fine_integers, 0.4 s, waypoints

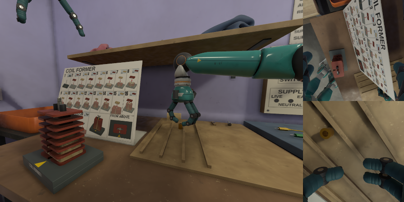R 563 -144 52, -2 1 -100, -84 -55 1, 27, tips 0 -23 129, 12 22 131, -12 22 131. L 563 292 400, 14 -5 -99, 75 -64 14, 126, tips 0 75 145, 12 -74 147, -12 -74 147. Base. Head -3 6. Camera 183 -5 181, 99 -6 -10, -6 -100 0
56279,-14392,5182,-27599,14909,354,2725,0,-2279,12926,1151,2154,13104,-1152,2158,13070,56270,29152,40014,27485,12778,1639,12610,0,7514,14544,1151,-7404,14656,-1152,-7404,14655,0,0,0,-596,983

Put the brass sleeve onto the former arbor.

62396,-16713,4796,-27631,14923,189,2712,0,-2307,12935,1151,2166,13096,-1152,2172,13062,56286,29158,40003,27559,12628,1634,12610,0,7514,14544,1151,-7404,14656,-1152,-7404,14655,-2,4,3,-607,1001
